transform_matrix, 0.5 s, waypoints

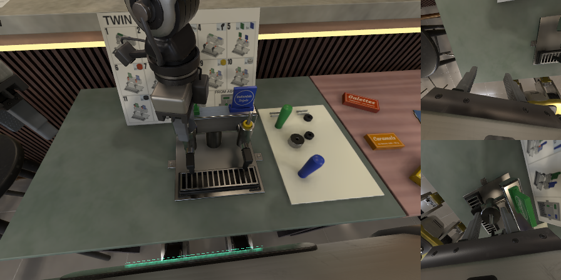R 339 18 161, 0 0 -100, 97 -24 0, 43. L 322 274 210, 0 0 -100, -35 -94 0, 59. Base. Head -6 55. Camera 112 -8 428, 57 -6 -82, -10 -99 0
right matrix: 0.239 0.971 0.002 0.339 0.971 -0.239 0.002 0.018 0.002 0.002 -1.000 0.161; gripper: 0.043
left matrix: 0.939 -0.345 -0.003 0.322 -0.345 -0.939 -0.001 0.274 -0.002 0.002 -1.000 0.210; gripper: 0.059
base: 0.000 0.000 0.000
head: -0.105 0.961

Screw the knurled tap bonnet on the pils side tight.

right matrix: 0.125 0.992 0.003 0.338 0.992 -0.125 0.002 0.018 0.003 0.002 -1.000 0.163; gripper: 0.051
left matrix: 0.939 -0.345 -0.002 0.321 -0.345 -0.939 -0.001 0.274 -0.001 0.002 -1.000 0.210
head: -0.108 0.960
